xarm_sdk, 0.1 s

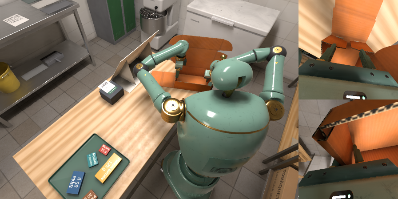R 502 -90 33, 35 -13 -93, 23 97 -5, 29. L 529 154 94, 0 0 -100, 99 -17 0, 72. Base. Camera -305 355 911, 59 0 -81, 0 -100 0
right.set_servo_cartesian([501.7, -90.3, 32.7, -176.9, 21.5, 167.7])
right.set_gripper_position(223)
left.set_servo_cartesian([528.9, 153.6, 93.6, -179.9, 0.1, 80.2])
left.set_gripper_position(560)
base.move(0.0, 0.0, 0.0)

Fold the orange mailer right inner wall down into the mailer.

right.set_servo_cartesian([502.3, -90.9, 31.5, -176.7, 21.4, 167.7])
right.set_gripper_position(188)
left.set_servo_cartesian([529.6, 153.6, 87.9, -179.5, 0.2, 80.0])
left.set_gripper_position(562)
